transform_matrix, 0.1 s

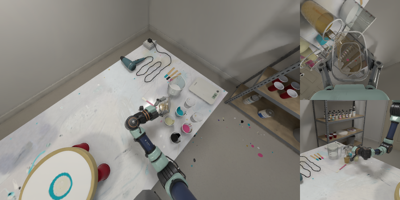R 332 -258 157, -18 -94 -27, 61 -33 72, 80. Base. Head -44 67. Camera 242 -40 746, 28 -27 -92, -70 -72 0
matrix: 0.773 0.608 -0.179 0.332 0.038 -0.325 -0.945 -0.258 -0.633 0.724 -0.274 0.157; gripper: 0.080
base: 0.000 0.000 0.000
head: -0.769 1.168

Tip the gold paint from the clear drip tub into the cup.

matrix: 0.874 0.472 -0.113 0.319 0.121 -0.438 -0.891 -0.268 -0.470 0.765 -0.441 0.157; gripper: 0.078
head: -0.770 1.167
